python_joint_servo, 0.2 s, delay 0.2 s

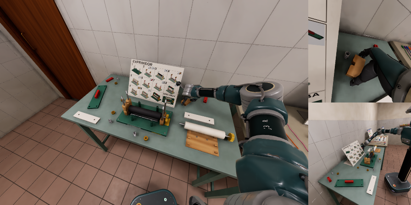R joints 89 48 -123 73 53 -55 115, 658 -398 24, 17 7 -98, 47 -88 2, 92, tips 15 -7 125, 24 100 125, 6 100 125, -10 40 66, -21 39 59. Torso joints 692. Base. Head -11 46. Camera 133 -21 614, 68 -14 -72, -20 -98 0
arm.servo_j([1.560, 0.840, -2.142, 1.275, 0.918, -0.953, 2.007])
arm.gripper.move(0.092)
arm.move_thumb(0.015, -0.007, 0.125)
arm.move_index(0.024, 0.100, 0.125)
arm.move_middle(0.006, 0.100, 0.125)
arm.move_ring(-0.010, 0.040, 0.066)
arm.move_little(-0.021, 0.039, 0.059)
torso.move(0.692)
base.move(0.000, 0.000, 0.000)
head.move(-0.199, 0.800)

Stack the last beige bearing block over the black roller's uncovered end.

arm.servo_j([1.557, 0.839, -2.141, 1.272, 0.917, -0.951, 2.008])
arm.gripper.move(0.083)
arm.move_thumb(0.015, -0.003, 0.125)
arm.move_index(0.024, 0.095, 0.125)
arm.move_middle(0.006, 0.095, 0.125)
arm.move_little(-0.021, 0.039, 0.060)
